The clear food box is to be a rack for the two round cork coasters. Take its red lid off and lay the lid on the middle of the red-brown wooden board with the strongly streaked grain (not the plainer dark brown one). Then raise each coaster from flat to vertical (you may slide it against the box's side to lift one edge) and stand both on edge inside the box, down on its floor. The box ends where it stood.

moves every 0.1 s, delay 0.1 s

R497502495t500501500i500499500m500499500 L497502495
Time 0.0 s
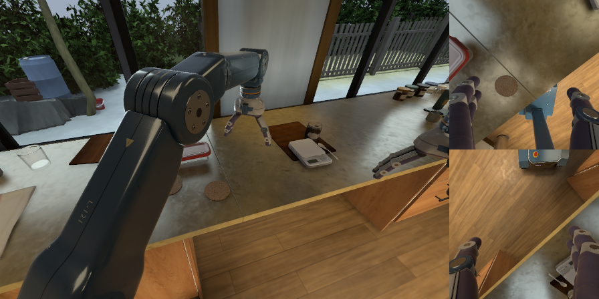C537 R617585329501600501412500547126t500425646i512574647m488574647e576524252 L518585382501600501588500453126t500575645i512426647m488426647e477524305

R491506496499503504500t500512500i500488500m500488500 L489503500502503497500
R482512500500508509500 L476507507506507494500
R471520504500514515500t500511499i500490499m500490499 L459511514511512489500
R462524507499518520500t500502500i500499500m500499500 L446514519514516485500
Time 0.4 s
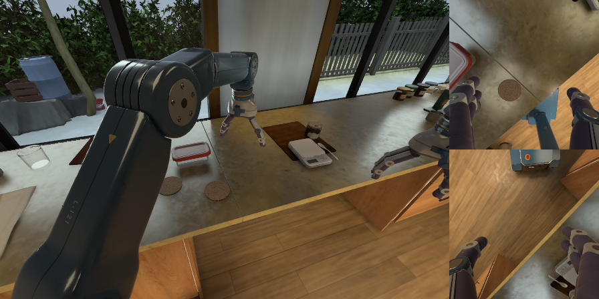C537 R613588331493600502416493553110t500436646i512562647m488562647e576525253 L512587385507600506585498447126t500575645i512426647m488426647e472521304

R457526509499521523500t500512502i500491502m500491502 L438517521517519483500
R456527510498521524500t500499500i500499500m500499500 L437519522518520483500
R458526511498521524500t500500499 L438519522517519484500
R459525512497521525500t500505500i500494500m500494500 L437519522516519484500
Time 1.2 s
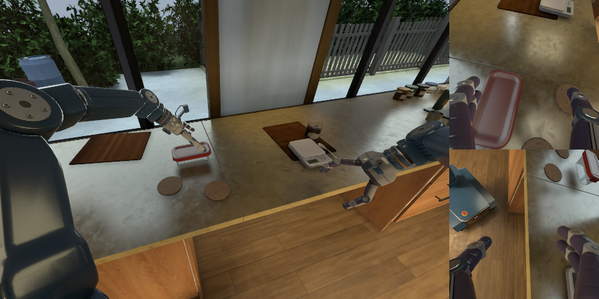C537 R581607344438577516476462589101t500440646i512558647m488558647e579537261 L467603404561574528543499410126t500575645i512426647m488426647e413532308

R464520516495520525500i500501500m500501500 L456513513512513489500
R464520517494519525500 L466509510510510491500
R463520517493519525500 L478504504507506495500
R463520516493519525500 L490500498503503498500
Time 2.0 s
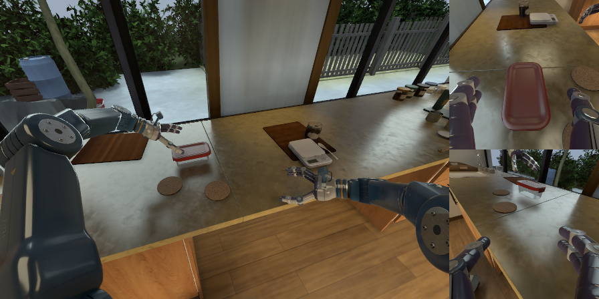C537 R552623361416531545544490589104t500439645i512560647m488560647e574553270 L450608411578558525525509404126t500575645i512426647m488426647e408549316

R484508505497508511500 L497499495
R492503500
hold
hold
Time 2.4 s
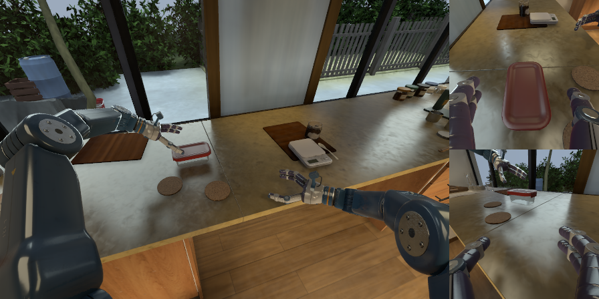C537 R547626364417522552553500585104t500439645i512560647m488560647e571558273 L450608411578558525525509403126t500575645i512426647m488426647e408549315

R498498497
hold
hold
R497497496 L497497494
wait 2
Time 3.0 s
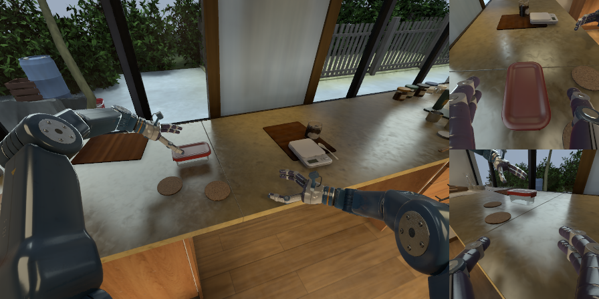C537 R547626364417523552553499585104t500439645i512560647m488560647e571558273 L450608411577558525525509403126t500575645i512426647m488426647e408549315

hold
R498498497 L498501495t500499500i500501500m500501500
L501514496500500501500t500488500i500512500m500512500
L504529498500501501500
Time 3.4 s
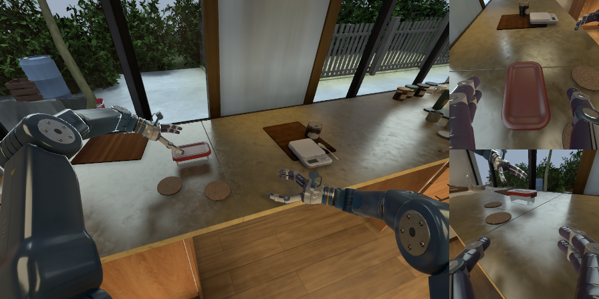C537 R547626364417523552553499585104t500439645i512560647m488560647e571557273 L450609411577558525525509404126t500574646i512427647m488427647e408549315

L504536499t500489500i500511500m500511500
L502534498t500493499i500511499m500511499
L500519496t500494500i500511500m500511500
Lt500494500i500511500m500511500
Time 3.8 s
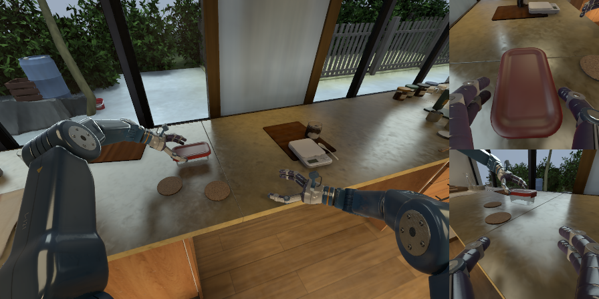C537 R547626364417523552553500585104t500439645i512560647m488560647e571557272 L452623412578559524523509403100t500560646i512443647m488443647e412554320

Lt500494500i500505500m500505500
L497497495t500505500i500505500m500499500
Lt500498501m500505500
Lt500484501i500512500m500515500
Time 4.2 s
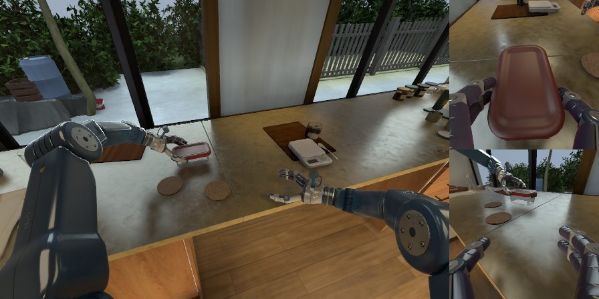C537 R547626364417523552553499585104t500439645i512560647m488560647e571557273 L453624412578558524523509403094t500560646i512451647m488446646e413555321

Lt500470500i500520499m500524500
Lt500469499i500521498m500526499
Lt500487500i500490500m500510500
Lt500472500i500485499m500520500
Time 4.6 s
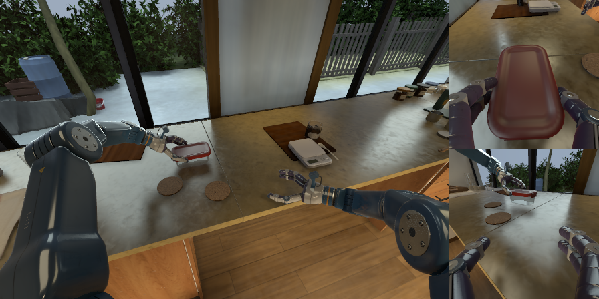C537 R547626364417523552553499585104t500439645i512560647m488560647e571557273 L453624412577558524523509403089t500556646i512453647m488448647e413555321

Lt500472499i500481497
Lt500472498i500489498
Lt500472498i500500501
Lt500472497i500506501
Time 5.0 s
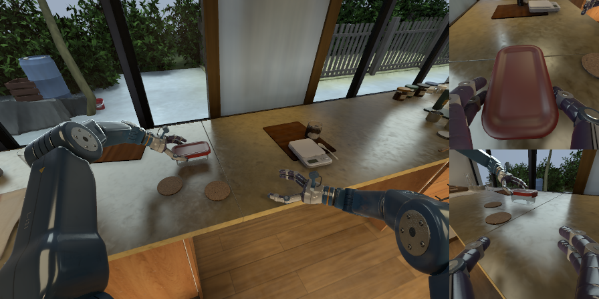C537 R547626364417523552553499585104t500439645i512560647m488560647e571557273 L453624412577558524523509403093t500548647i512436645m488440646e413555321

Li500506501
Lt500476497m500531501
hold
hold
L507498491500503500500
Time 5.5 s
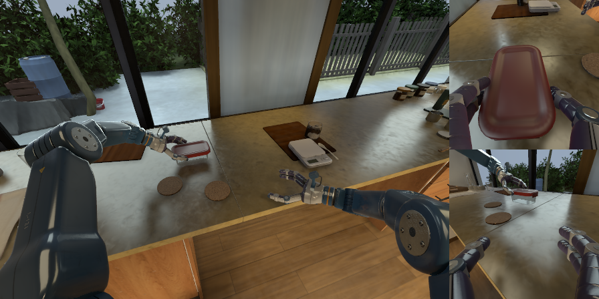C537 R547626364417523552553499585104t500439645i512560647m488560647e571557273 L453624412577558524523509403088t500545647i512442646m488437645e413555321

L518498486500508500500
L531498481500513500500
L541497477500517500500
L547498474500520500500
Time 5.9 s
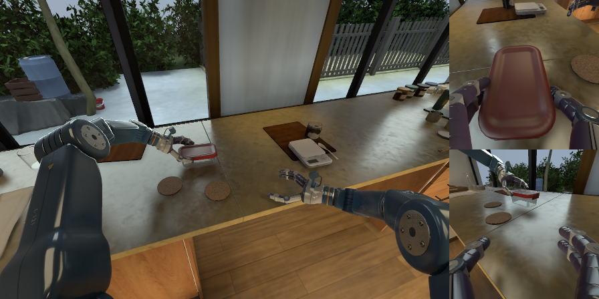C537 R547626364417523552553499585104t500439645i512560647m488560647e571557273 L462624408580558513509509401088t500545647i512442646m488437645e417555322

L548498474500520500500
L548498473500520501500
L549497473500521500500
L549498473500521500500
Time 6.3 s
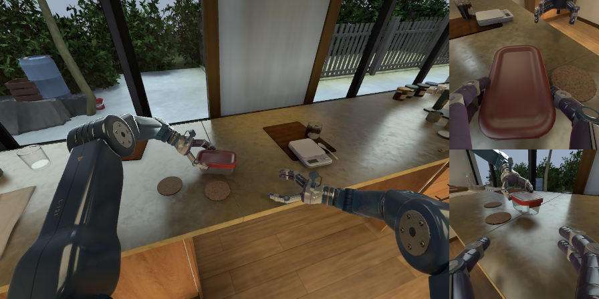C537 R547626364417523552553499585104t500439645i512560647m488560647e571557273 L483623397580559489480509403088t500545647i512442646m488437645e430553326

R496499499 L550498473500520500500
R487505506 L548500472499519500500
R477511512 L544501470498519499500
R469514517 L535502472498515499500
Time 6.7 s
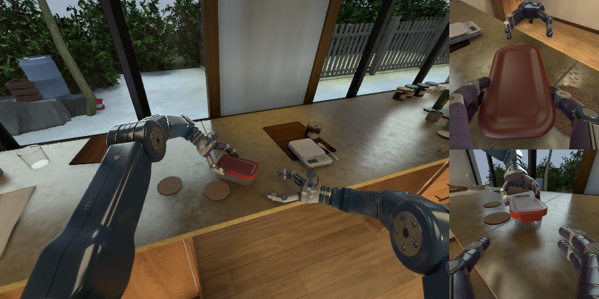C537 R544627366417523551553499585104t500439645i512560647m488560647e570559274 L504623388573559466452509413088t500545647i512442646m488437645e447556329

R468513517 L524502476498510500500
R472509512 L510502483498505500500
R476506507500501501500 L501502485
R485502501
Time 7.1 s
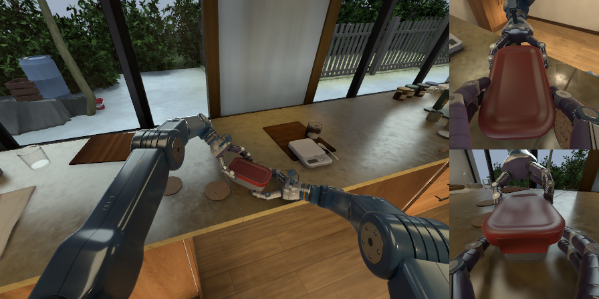C537 R533633374417523551552500585104t500439645i512560647m488560647e564569277 L513623383568559455440509421088t500545647i512442646m488437645e458562330

hold
hold
hold
hold
hold
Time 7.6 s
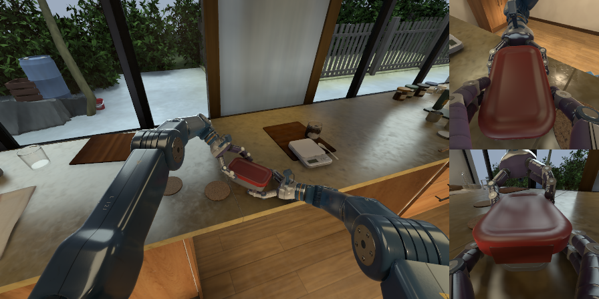C537 R531634375418522552553500585104t500439645i512560647m488560647e562572277 L513623383568558456440509420088t500545647i512442646m488437645e457562330

Rt500513500i500488500m500488500
hold
Ri500489500m500489500
Rt500505500i500488500m500488500
Rt500503500i500488500m500488500
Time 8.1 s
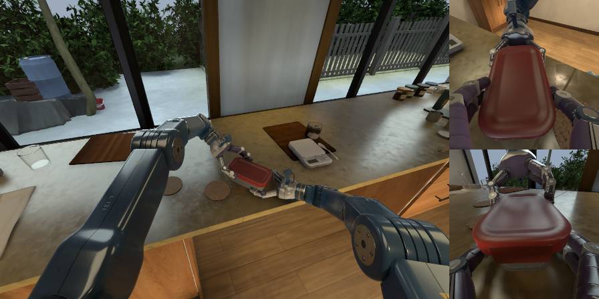C537 R531634375418522552553500585082t500451645i512549647m488549647e562571277 L513623383568558456440509420088t500545647i512442646m488437645e457562330

Rt500504500i500488500m500488500
Rt500495500i500500499m500500499
Rt500508500i500493499m500494499
Rt500521498i500484498m500485498
Rt500530496i500476497m500477497 L498502489
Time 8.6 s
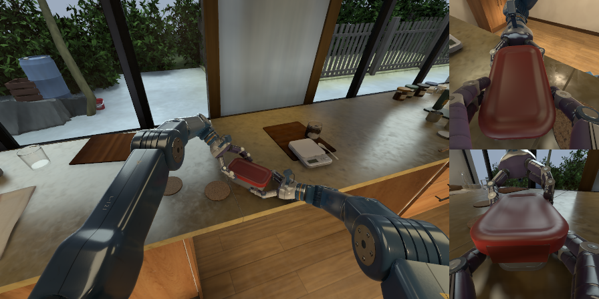C537 R531634375418522552553500585075t500451646i512543646m488541646e562572277 L513623383568558455440509421088t500545647i512442646m488437645e458562330

R497498494t500527496i500476496m500477496
Rt500531494i500472495m500473495
hold
hold
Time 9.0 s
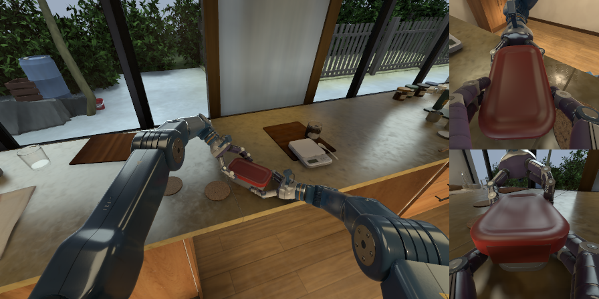C537 R531634375418522552553500585070t500454645i512542646m488540646e562572277 L513623383568558455440509421088t500545647i512442646m488437645e458562330

hold
hold
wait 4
L497501488
L497499488
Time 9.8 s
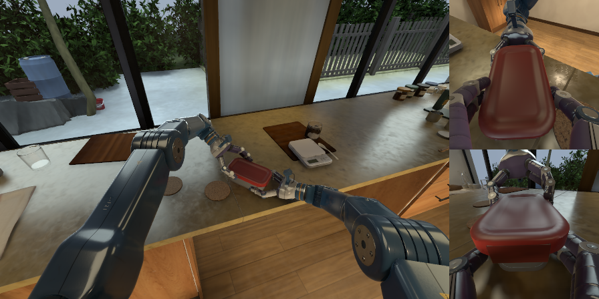C537 R531634375418522552553500585070t500454645i512542646m488540646e562572277 L513623383568558455440509421088t500545647i512442646m488437645e458562330

L497498488
L497498488
hold
L497504488
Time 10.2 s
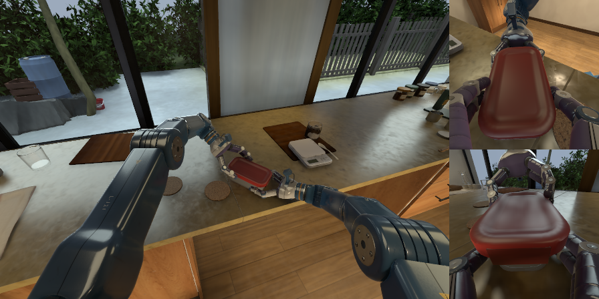C537 R531634375418522552553500585070t500454645i512541646m488539646e562572277 L513622383568558455440509421088t500545647i512442646m488437645e457561329

hold
L498505488
hold
hold
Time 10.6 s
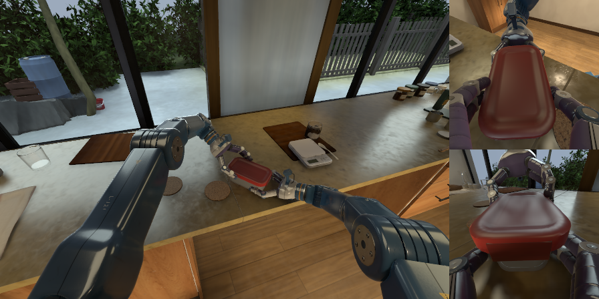C537 R531634375418522552553500585070t500454645i512541646m488539646e562572277 L513623383568558455440509420088t500545647i512442646m488437645e457561329

L497502488
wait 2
R497499493
hold
R497499492
hold
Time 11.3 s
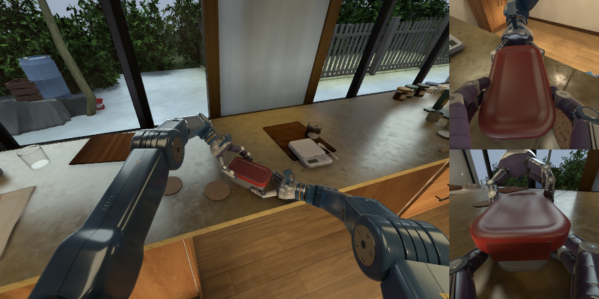C537 R531634375418522552553500585070t500454645i512541646m488539646e562572277 L513623383568558455440509420088t500545647i512442646m488437645e458561330

hold
Rt500524497i500479497m500480497
Rt500508500i500493500m500493500
Rt500499500i500501500m500501500
Rt500497500i500503500m500503500
Rt500495500i500505500m500505500
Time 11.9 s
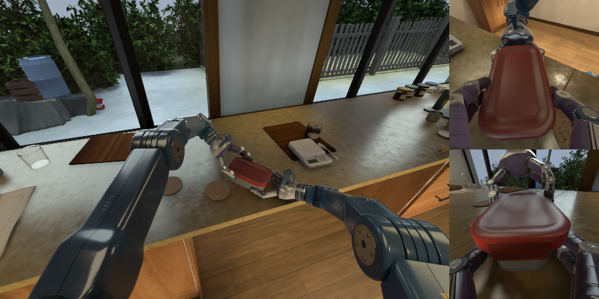C537 R531634375418522552553500585074t500452645i512543647m488541647e562572277 L513623383568558455440509421088t500545647i512442646m488437645e458561330

Rt500483500i500518500m500520500
Rt500486500m500520500
Rt500492499i500511499m500513499
hold
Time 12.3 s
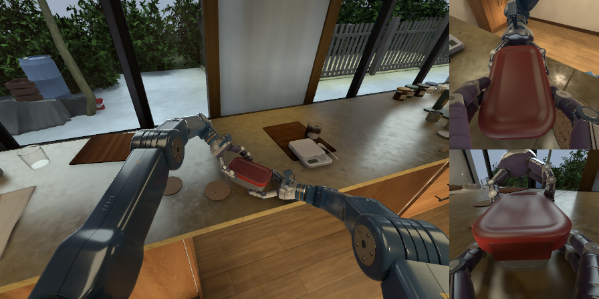C537 R531634375418522552553500585105t500438646i512559647m488559647e562572277 L513623383568558456440509420088t500545647i512442646m488437645e458561330

Rt500501500
hold
hold
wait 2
R499497493
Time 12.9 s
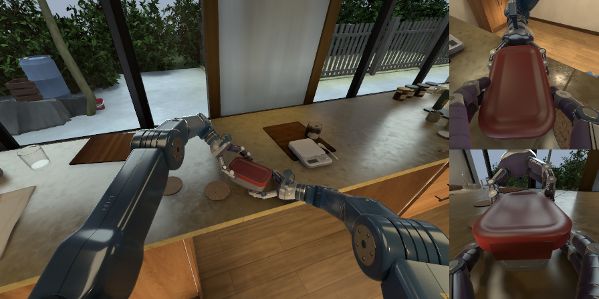C537 R531634375418522552553500585105t500438645i512560646m488560646e562572277 L513623383568558456440509420088t500545647i512442646m488437645e458561330

R510491487500500500500
R523485480 L497503488498499500500
R537481473499500498500 L492502491498496500500
R548479468498499497500 L486501496499492500500
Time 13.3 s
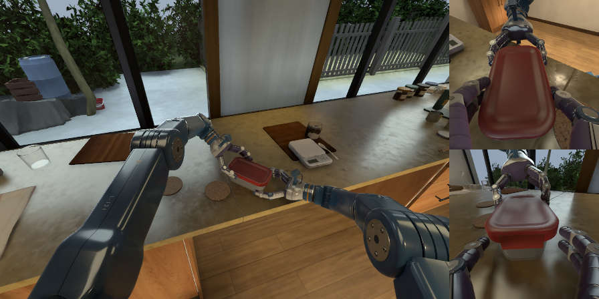C537 R538630371418522553554499584105t500438645i512560646m488560646e565567276 L513623383568558456441509420088t500545647i512442646m488437645e458561329

R554479469496499495500 L478500503500487501500
R557479471495499492500 L472499508500484501500
R559480473494500490500 L466498510500481500500
R560481474494500490500 L464498509501480500500
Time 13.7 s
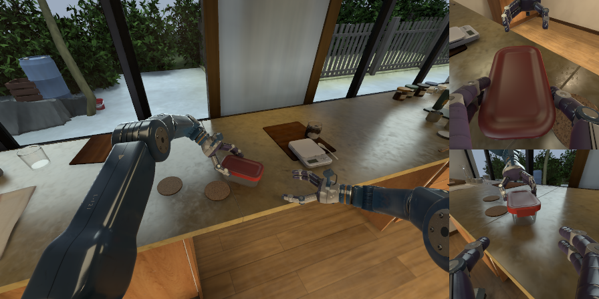C537 R561623360420532551554499584105t500438645i512560646m488560646e576553270 L505623388575558469456509411088t500545647i512442646m488437645e450556329

R560482474494500490500 L463498507501480500500
R561481473493500490500 L462498505500480501500
R561481473493500490500 L461498503500480501500
R557483474494500490500 L462498501500481501500
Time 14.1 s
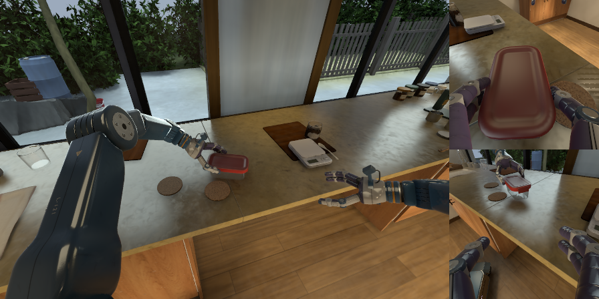C537 R585616350425546548554500584105t500438645i512560646m488560646e589546260 L491623392581558491482509402088t500545647i512442646m488437645e433547325

R548485478495500491500 L461499500500480501500
R534490482496500494500 L461498500500481501500
R517495489 L460498499499481501500
R505498494 L459498498499481501500
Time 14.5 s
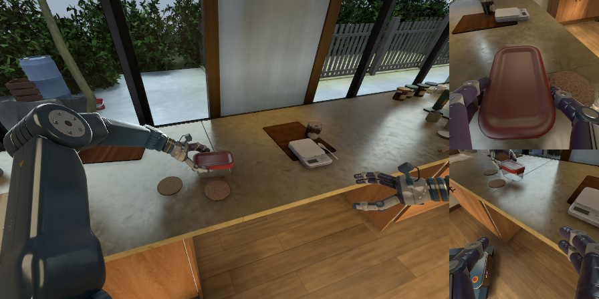C537 R604611343430556544553500585105t500438645i512560646m488560646e597545253 L476623394580558513509510401088t500545647i512442646m488437645e414544317

R499500497499501499500 L463498497499483501500
L468497495499486500500
R498499496 L476497493499491501500
L483495492500494501500
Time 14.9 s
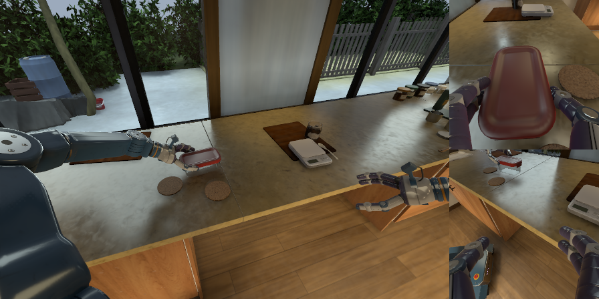C537 R604611342431557544553500585105t500438645i512560646m488560646e598545253 L464623396576557531532509406088t500545647i512442646m488437645e395551306

L489486491
L491477491499499502500
L483474497498495502500
L473478506497489501500
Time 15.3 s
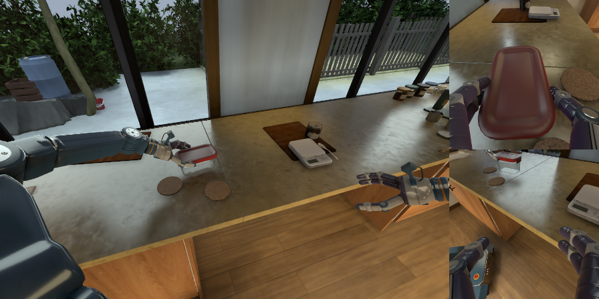C537 R604611342431557544553500584105t500438645i512560646m488560646e597545253 L461617397574558534536508407088t500545647i512442646m488437645e390554302

L459487515495482501500
L449494521494477502500
L443500522494473503500
L443504520494471504500
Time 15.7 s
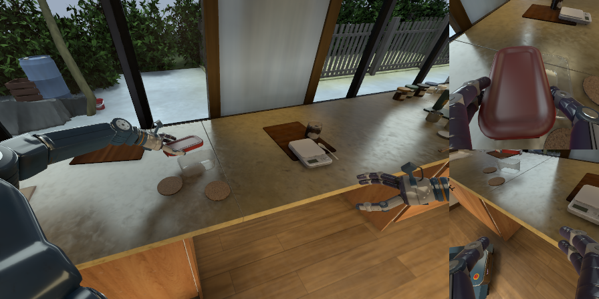C537 R604611342431557544554500584105t500438645i512560646m488560646e597545253 L445614408562562548560502420088t500545647i512442646m488437645e388555301

L442506518495470503500
L442506516496470503500
L442507514497470503500
L442507513498470503500
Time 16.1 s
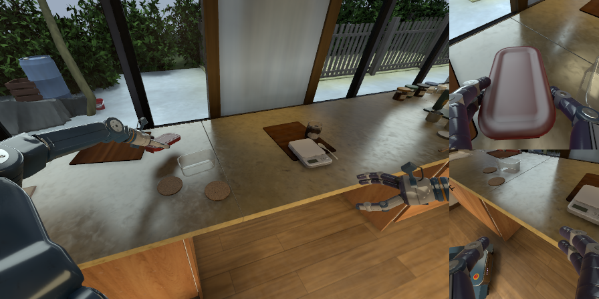C537 R604611342431557544554500584105t500438645i512560646m488560646e597545253 L422618421536568564587500451088t500545647i512442646m488437645e388556302

L440507512499469504500
L442506510500469504500
L441506508502469504500
L439507508503468504500
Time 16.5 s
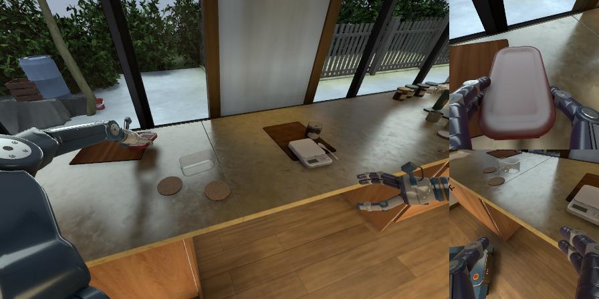C537 R604611342431557544554500584105t500438645i512560646m488560646e597545253 L397622429504570571600503491088t500545647i512442646m488437645e393554306

R498500496 L439507506504468505500
L444506504505470505500
L451508501506473505500
L463511499506479505500
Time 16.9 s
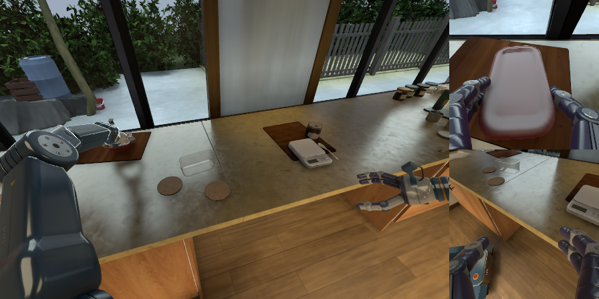C537 R604611342431557544554500584105t500438645i512560646m488560646e597545253 L371626434470565570594507533088t500545647i512442646m488437645e402557315

L478515496505487504500
L493515493
L499509491501498502500
hold
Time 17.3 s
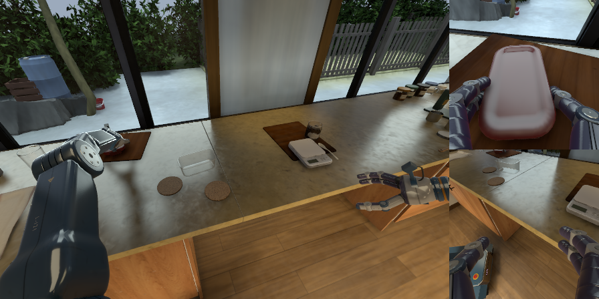C537 R604611342431557544554500584105t500438645i512560646m488560646e597545252 L362632436458561567587508548088t500545647i512442646m488437645e409567321

L503498490
hold
hold
hold
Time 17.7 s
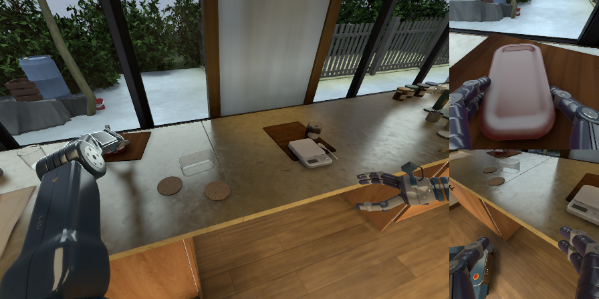C537 R604611342431557544554500584105t500438645i512560646m488560646e597545253 L362633436457560567587509549088t500545647i512442646m488437645e410568322

hold
Lt500488499m500516502
Lt500501500m500500501
Lt500502500i500498500m500498500
Lt500504500i500495500m500497500
Lt500515500i500490500m500492500
Lt500518499m500493501
Li500495500m500499501
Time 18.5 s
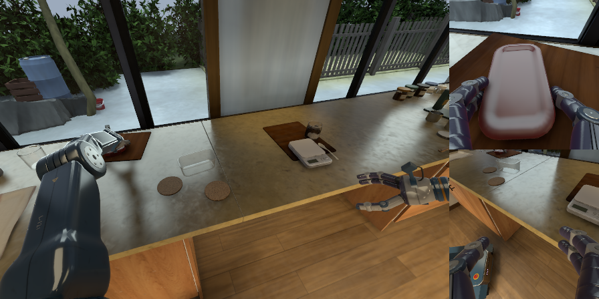C537 R604611342431557544554500584105t500438645i512560646m488560646e597545253 L362633436457560567587509548099t500551648i512438647m488432645e410568322

Lt500508498i500501500m500506501
Lt500504499i500501500
Li500501500
hold
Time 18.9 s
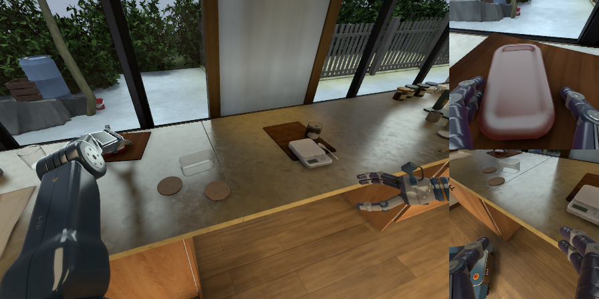C537 R604611342431557544554500584105t500438645i512560646m488560646e597545253 L362633436457560567587509548115t500565646i512434647m488433646e410568322

hold
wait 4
R498496496e502525513 L502493490e512506507
R498489496e502518513 L502486490e512499507
R497481496e502511513 L502478490e512491507
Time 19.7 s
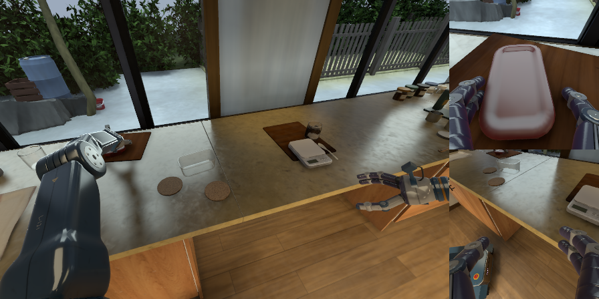C537 R604611342431557544554500584105t500438645i512560646m488560646e597545253 L362633436457560567587509548116t500567646i512434647m488434646e410568322

R497476495e501506512 L502472489e511485506
R497476494e501506513 L502471489e511485506
R497479494e502508513 L502474489e512487507
R497481495499500501500e502509514 L502476490e512488508
